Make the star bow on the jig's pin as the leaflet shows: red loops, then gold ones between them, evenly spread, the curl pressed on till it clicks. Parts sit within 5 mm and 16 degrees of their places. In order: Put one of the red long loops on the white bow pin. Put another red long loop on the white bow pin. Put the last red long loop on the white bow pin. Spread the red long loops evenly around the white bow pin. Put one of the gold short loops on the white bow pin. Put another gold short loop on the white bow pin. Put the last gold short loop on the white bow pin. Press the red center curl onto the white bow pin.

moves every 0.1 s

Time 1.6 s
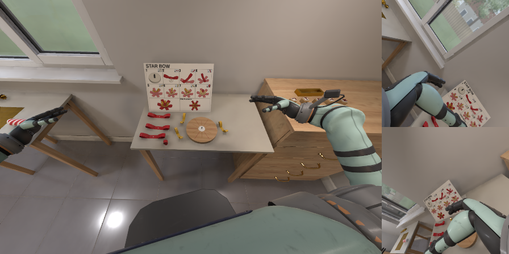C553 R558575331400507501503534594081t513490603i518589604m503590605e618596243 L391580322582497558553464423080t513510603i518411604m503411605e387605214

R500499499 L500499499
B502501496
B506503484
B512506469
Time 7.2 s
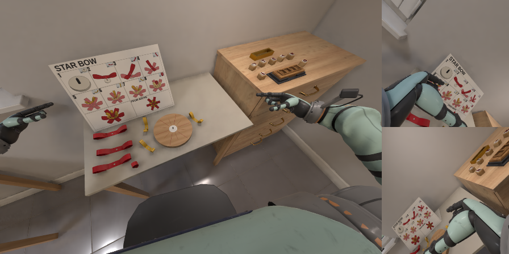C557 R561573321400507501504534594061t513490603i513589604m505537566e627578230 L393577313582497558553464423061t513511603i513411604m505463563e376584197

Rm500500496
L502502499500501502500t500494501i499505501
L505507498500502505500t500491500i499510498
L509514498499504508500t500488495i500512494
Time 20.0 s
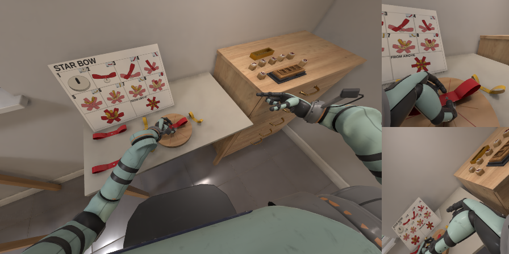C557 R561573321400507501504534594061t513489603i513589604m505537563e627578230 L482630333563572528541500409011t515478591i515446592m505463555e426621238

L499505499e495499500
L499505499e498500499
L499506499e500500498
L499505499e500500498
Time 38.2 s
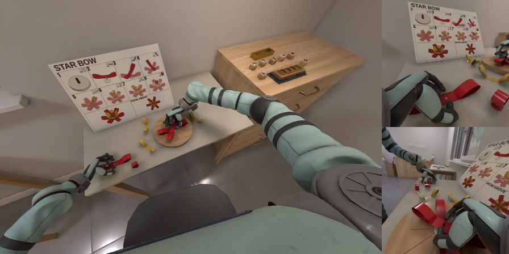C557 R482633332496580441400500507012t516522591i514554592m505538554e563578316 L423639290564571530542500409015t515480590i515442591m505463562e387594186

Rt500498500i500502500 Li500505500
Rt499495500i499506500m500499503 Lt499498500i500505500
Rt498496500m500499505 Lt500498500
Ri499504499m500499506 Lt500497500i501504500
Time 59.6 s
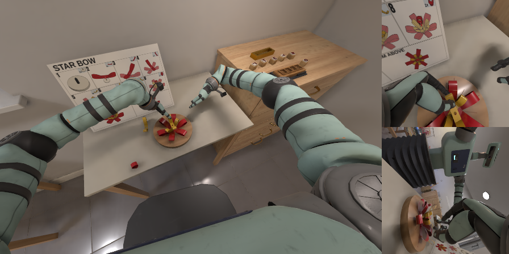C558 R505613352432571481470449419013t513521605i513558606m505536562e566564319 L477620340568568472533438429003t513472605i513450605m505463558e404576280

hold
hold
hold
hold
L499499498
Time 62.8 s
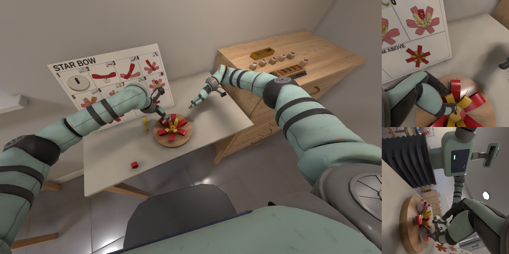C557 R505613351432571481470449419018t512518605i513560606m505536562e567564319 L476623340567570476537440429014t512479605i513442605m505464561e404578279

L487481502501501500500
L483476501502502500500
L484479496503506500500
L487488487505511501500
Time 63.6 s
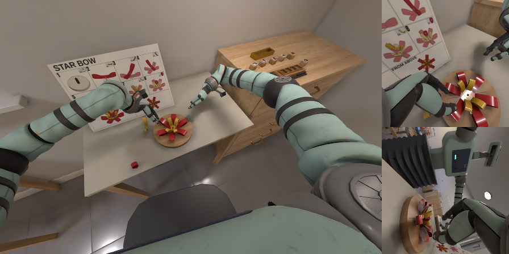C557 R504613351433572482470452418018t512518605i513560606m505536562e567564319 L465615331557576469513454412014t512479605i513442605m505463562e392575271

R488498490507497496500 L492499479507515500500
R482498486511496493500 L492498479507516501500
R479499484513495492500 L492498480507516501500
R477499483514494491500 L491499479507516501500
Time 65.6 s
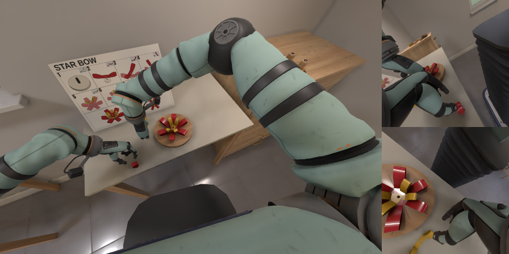C557 R455619320484582555514557419018t512518605i513560606m505536562e520531313 L446620288515597479418500443014t512479605i513442605m505463562e372577231

R484513495510496494500 L501513497501502500500
R492515502505498498500 L501505499
R498511504502499500500
R501504502
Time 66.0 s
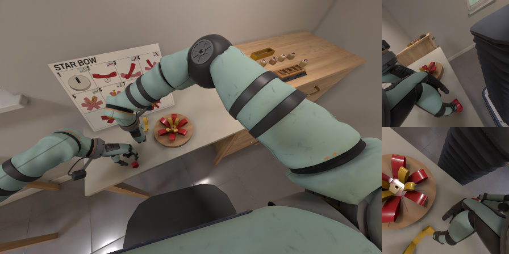C557 R451624321486579560519562423018t512518605i513560606m505536562e511535308 L446623288515597479417501444014t512479605i513442605m505463562e373579230

hold
R501498499500500500500
hold
hold
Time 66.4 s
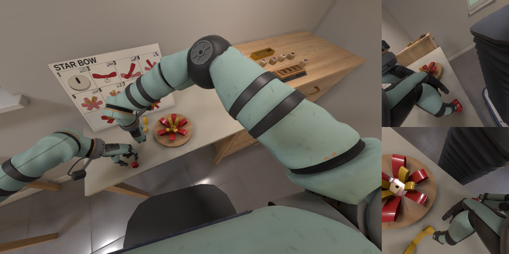C557 R451624321486579560519562423018t512518605i513560606m505536562e511535308 L446623288515597479417501444014t512479605i513442605m505463562e373579230

hold
R502499500
R503499501 L503499500
hold
hold
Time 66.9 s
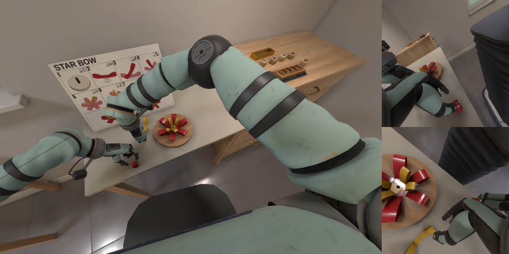C557 R452624321486579560519562423018t512518605i513560606m505536562e511535308 L446623288515597479417501444014t512479605i513442605m505463562e373579230

L501498499
hold
Lt500502500i499499500
Lt500507500i499494500
Lt500509500i499492500
Lt500507500i500494500
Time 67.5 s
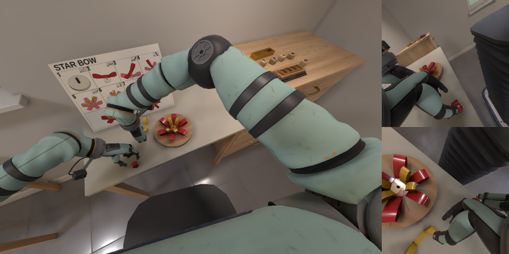C557 R452624321486579560519562423018t512518605i513560606m505536562e511535308 L446623288515597479417501444024t512486605i512435606m505463562e373579230

hold
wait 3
R502499500
R501503503 L501504499499499500500
R500508507500500501500 L501510499
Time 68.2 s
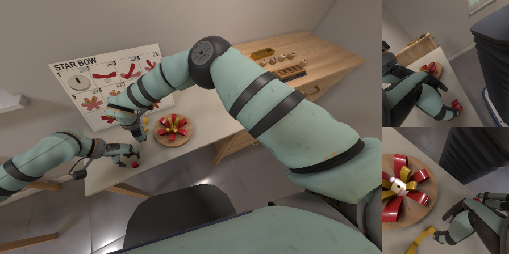C557 R452625322486579560519562423018t512518605i513560606m505536562e511536308 L446624288515597479418500443027t512488605i513434606m505463562e373580230

R499511510 L501513499500499501500
R498511510 L501514499
R499510507 L501512500
R500507505 L501509499
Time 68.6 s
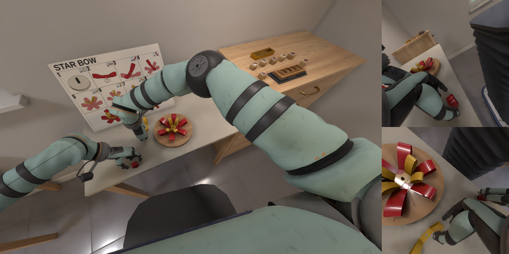C557 R451630326486579560518561423018t512518605i513560606m505536562e510542308 L446630288515597478418500443027t512488605i513434606m505463562e374583229

R501503503 L502504499
R501500501 L501500499
L501499499
hold
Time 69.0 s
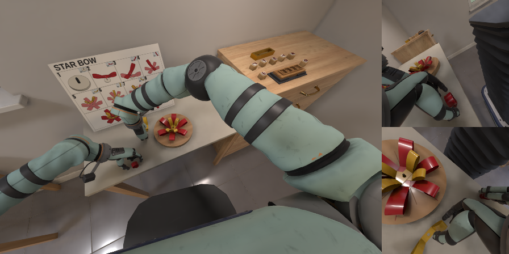C557 R450632327486579560518562423018t512518605i513560606m505536562e510544308 L446632288515597479418500443027t512488605i513434606m505463562e375584229

Rt500503500i500497500
Rt500507500i500494500
Ri500494500
Rt500506500i500494500
Rt500505500i500494500
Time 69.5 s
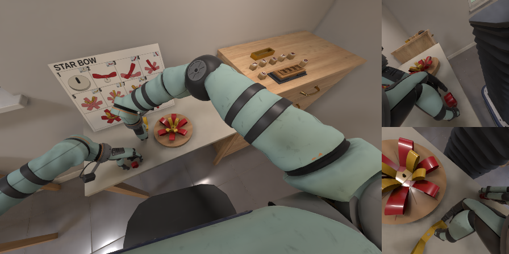C557 R450632327486579560518562423008t513525605i513554606m505536562e510544307 L446632288515597479418500443027t512488605i513434606m505463562e375584229

Rt500503499i500496499
Rt500501500i500497500
Rt500502500
Rt500503499i500497499
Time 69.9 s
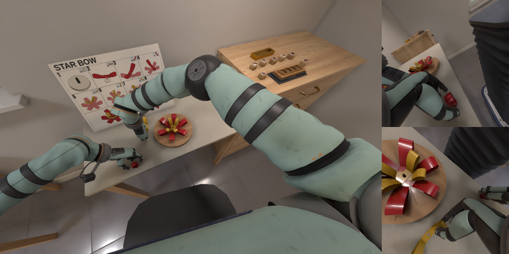C557 R450632327486579560518562423005t513527605i513551606m505536562e510544308 L446632288515597479418500443027t512488605i513434606m505463562e375584229

Rt501504498i501496498m500500498
R501498499t501504499i501495499
R501491499t501505499i501495499m500500497
R502483499t500506499
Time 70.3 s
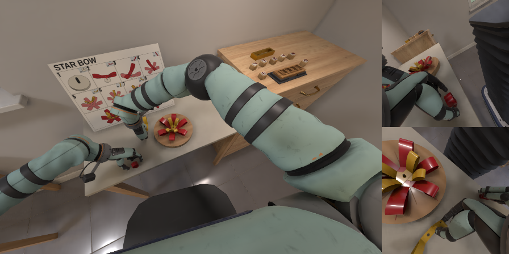C557 R450632327486579560518562423004t513527604i513550606m505536561e510543308 L446632288515597479418500443027t512488605i513434606m505463562e375584229

R505476499500497500500m500500498
R509471500500494500500t500505499m500500498
R515476501500489500500t500504499
R521487501500485500500i500496499
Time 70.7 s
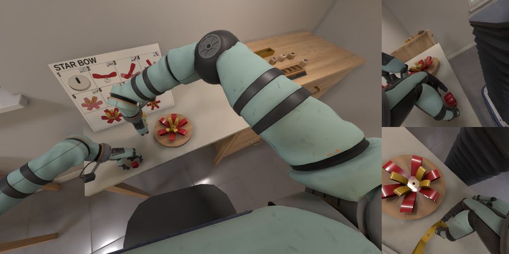C557 R454620328480578559526562426003t513528605i513550606m505537558e515533310 L446632288515597479418500443027t512488605i513434606m505463562e375584229

R523493501499483500500t500503499i500497499m500500501
R523495502499482499500
R523495502500483499500m500500502
R522495502500483500500
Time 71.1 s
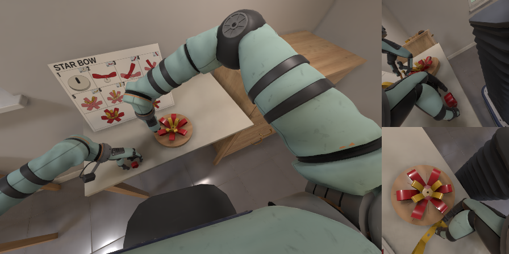C557 R462619328467579552542562434004t513527604i513550606m506537559e525528314 L446632288515597479418500443027t512488605i513434606m505463562e375584229

R522494502500482500500t501505499i501495499
R522494502500483500500m500500499
R522495503500483500500m500500498
R522495502500483499500
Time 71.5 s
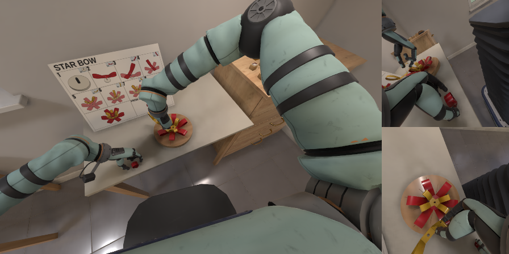C557 R471617329453578541558562448003t513528605i513550606m506537559e535524317 L446632288515597479418500443027t512488605i513434606m505463562e375584229

R522495502500483499500t500504500i500496499
R522495502500482500500t500503500i500497499m500500501
R522494502500482500500
R522495503500483500500t500503499i500498499
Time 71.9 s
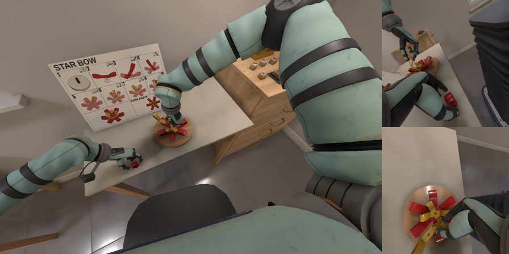C557 R481614330443579525572562468004t513527605i513550606m506537559e544521318 L446632288515597479418500443027t512488605i513434606m505463562e374584229

R522496503500483500500m500500501
R522497502500483499500t500502499m500500502
R519503502500485499500
R515511502500488500500
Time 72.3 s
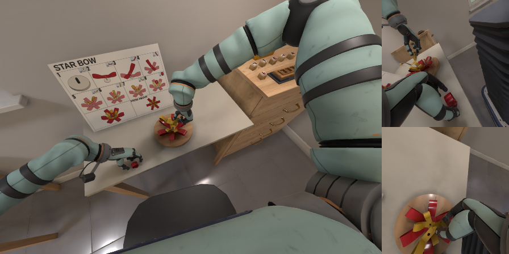C557 R490615331439579510578561487004t513527605i513550606m506537561e553519319 L446632288515597479418500443027t512488605i513434606m505463562e374584229

R509516501500493500500t500503499
R504516500t501504499i501496499
R501510499t501505499i501495499m500500499
Rt501505499m500500498
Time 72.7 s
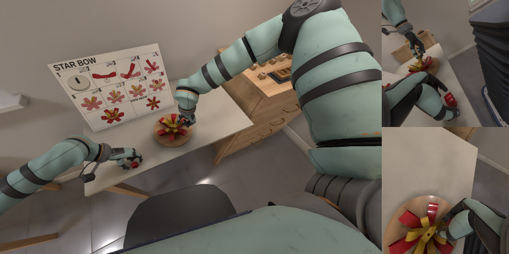C557 R492621331439579506579561492004t513527605i513550606m506537561e553524320 L446632288515597479418500443027t512488605i513434606m505463562e374584229

Rt500505499
R501499499t500504499m500500498
Rt500503499i500496499m500500499
Ri500497499
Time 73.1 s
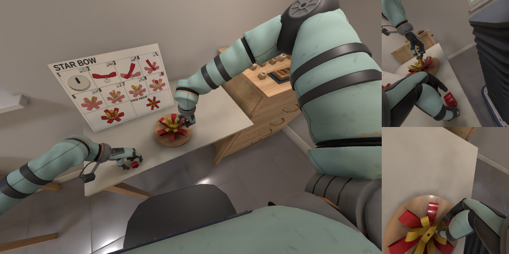C557 R492621331439579506579561492004t513527605i513550606m506537558e553524320 L446632288515597479418500443027t512488605i513434606m505463562e374584229

R501499499t500503499i500498499m500500501
R501500499499500499500
R500501499498501498500m500500502
R500503499t501505499i501495499m500500501
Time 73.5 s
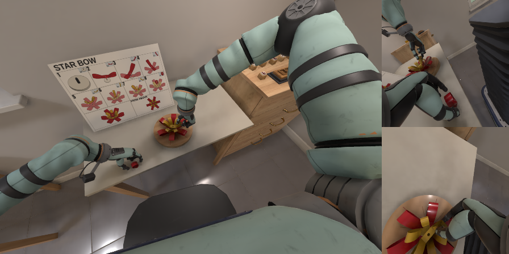C557 R491622331440580505580560490004t513527605i513550606m506537560e552524320 L446632288515597479418500443027t512488605i513434606m505463562e374584229

R501504499i501494499m500500499
R501505499
R501504499m500500498
Rt500504499i500496499
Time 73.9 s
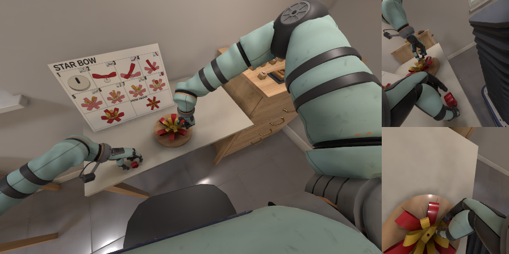C557 R491625331440580505580560490003t513527605i513550606m506537558e551526320 L446632288515597479418500443027t512488605i513434606m505463562e374584229

R501500499t500503499i500497499
Rm500500501
Ri500498499
Rm500500502
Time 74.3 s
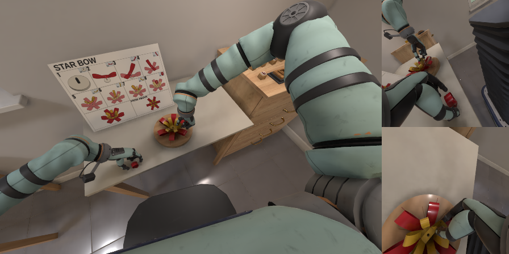C557 R491625331440580505580560490004t513527605i513550606m506537559e551526321 L446632288515597479418500443027t512488605i513434606m505463562e374584229

Rt500501500i500499500m500500501 Lt500494500i500505500
Rt500500501i500499500m500500499
Rt500499500i500501500 Lt500494500i500506500
Rt500498500 Lt500495500i500506500
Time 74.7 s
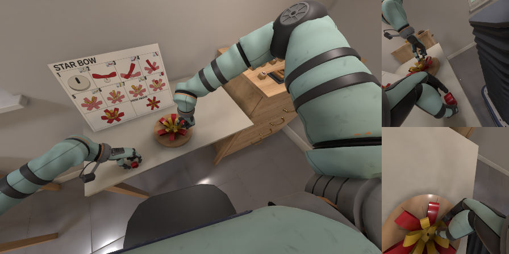C557 R491625331440580505580560490005t513526605i513551606m506537559e551526321 L446632288515597479418500443018t512482605i513439606m505463562e374584229

Ri500502500 Lt500495500i500506500
Rt500497500i499503500 Lt500495500i500506500
Rt500494500i499507500m500500501 Lt500495500i500506500
Rt500496500m500500502 Lt500499499i500502499
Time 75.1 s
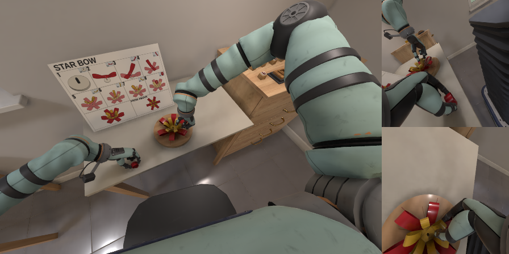C557 R491625331440580505580560490012t513522605i512556606m506537559e551526321 L446632288515597479418500443012t512478605i512444606m505463562e374584229

Ri500504499m500499503 Lt501495498i501506498
Rm499500502 Lt501491497i502509497m500500497
Rm499500502 Lt501491498
Li501508498
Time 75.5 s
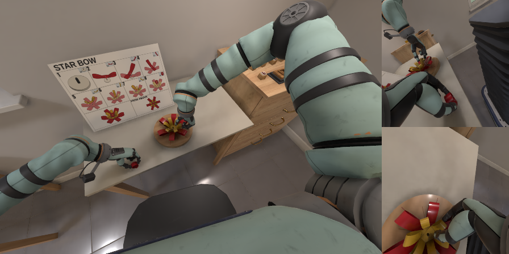C557 R491625331440580505580560490014t513520605i513558605m505536562e551526321 L446632288515597479418500443011t513478604i513446605m505463560e374584229

R502495499 L501495499m500500497
R507486499 L501487500
R513479498i500499500 L503478502m500500497
R518474498501500501500 L507469506500501500500
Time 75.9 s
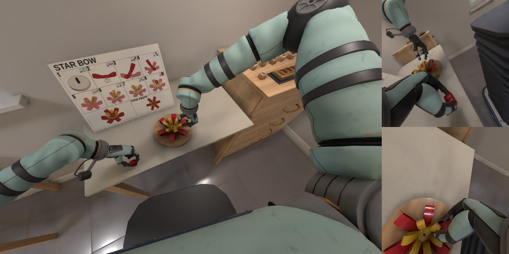C557 R495619330440580506579560490014t513520605i513558605m505536562e555522320 L447625289514597479418500443011t513478604i513446605m505463556e373581230

R527473498503503502500e527477491 L514469515500502500500m500500498
R540478498507507504500e537476487 L525479529500504500500e515506542
R549484498511509506500 L533488539500505500500m500500498
R551487497511510506500e556492482 L536491542500505500500
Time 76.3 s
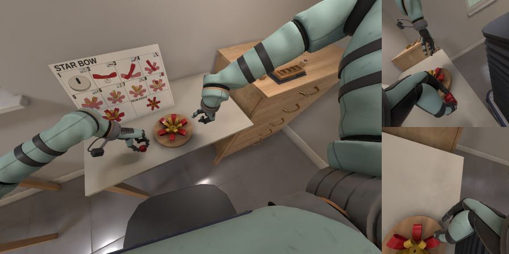C557 R510611331437575520575566490014t513520605i513558605m505536562e572512314 L456618301513596477415500447011t513478604i513446605m505463555e379582248

R544488497510509506500e555504482 L535491541500504500500
R532491497508507504500e543509485 L535491541501504500500m500499499
R520494497505504502500e528508489 L534491541501504499500
R509497499502502501500 L533492540501505499500
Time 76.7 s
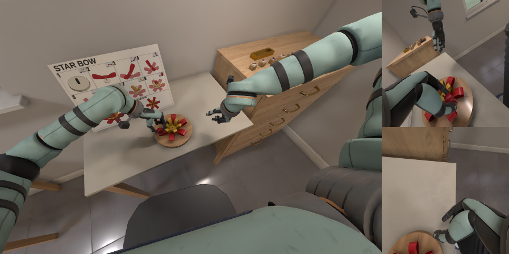C557 R525606330434567535569572491014t513520605i513558605m505536562e591514306 L473614321512596475411499454011t513478604i513446605m505462553e393582269

L530496537501504500500
L523507529502503500500
L515516518
L507518507
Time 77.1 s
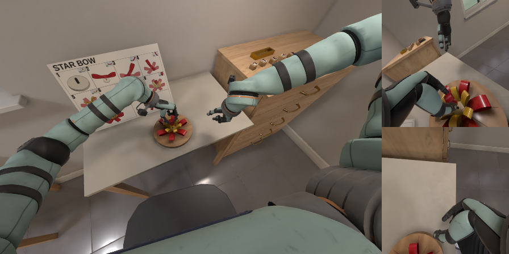C558 R525606330435567535569572491014t513520605i513558605m505536562e592515305 L482617332511596475409500459011t513478604i513446605m505462553e408582279

L501515500501500500500
L499507499
L499501499
hold
L499499499
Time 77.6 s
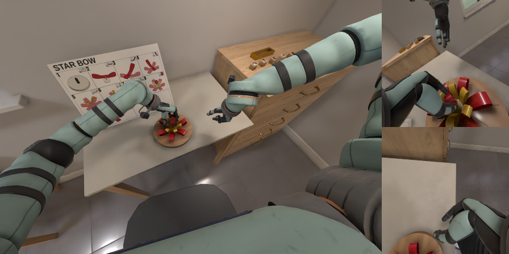C557 R525606330435567535569572491014t513520605i513558605m505536562e592515306 L482621332511597476409500459011t513478604i513446605m505462553e409584279

hold
hold
R498499498 L498499498
hold
hold
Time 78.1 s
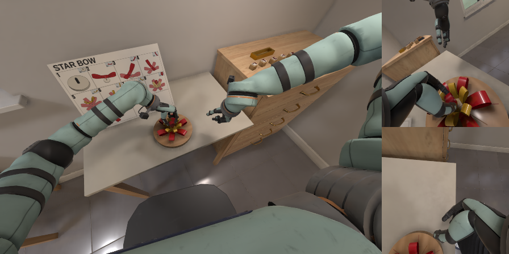C557 R525606330435567535569572491014t513520605i513558605m505536562e592515306 L482621332511597476409500459011t513478604i513446605m505462553e409584278

hold
L500500498501499500500
L500502498
L500504499501500500500
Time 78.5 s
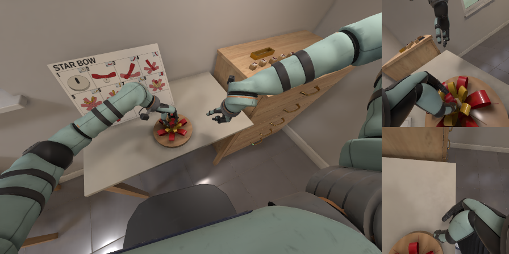C557 R525606330435567535569572491014t513520605i513558605m505536562e592515306 L482622332511597477409500458011t513478604i513446605m505462553e409585278

L500505499
hold
hold
hold
L500500499
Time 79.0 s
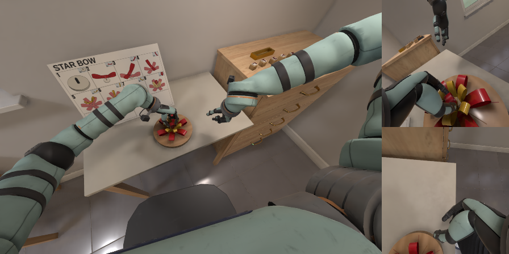C557 R525606330435567535569572491014t513520605i513558605m505536562e592515306 L482624332511597477409500458011t513478604i513446605m505462553e409586278

L500501499
hold
L500501499
L500502499
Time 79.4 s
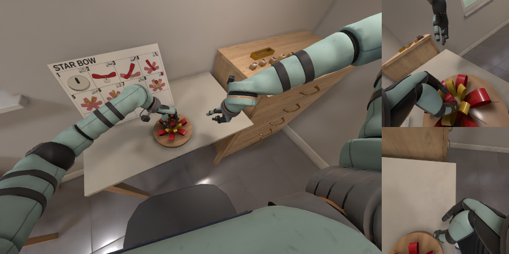C557 R525606330435567535569572491014t513520605i513558605m505536562e592515306 L482625332511597477409500458011t513478604i513446605m505462553e410586278

L499502499
hold
hold
L500499499
hold
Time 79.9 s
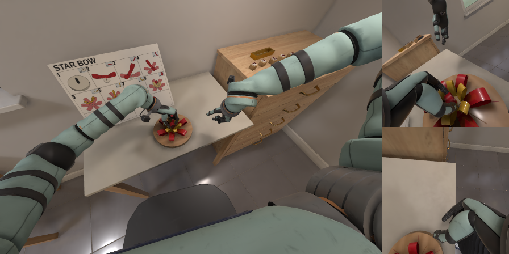C557 R525606330435567535569572491014t513520605i513558605m505536562e592515306 L482625332511597478409500458011t513478604i513446605m505462553e409586278

hold
hold
L500498499
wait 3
Lt500495499i501506499
Lt500498500i500502500
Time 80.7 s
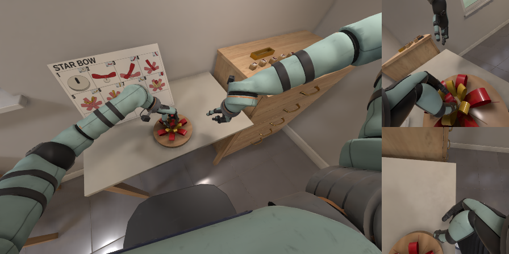C557 R525606330435567535569572491014t513520605i513558605m505536562e592515306 L482624332511597477409500458012t513479604i513445606m505462553e410586278

Lt500501500i500499500
Lt500501500i500499500
Lt500502500i500498500
Lt500502500i500498500
Lt500503500i500497500
Lt500502500i500497500m500500501
Lt500501500m500501505
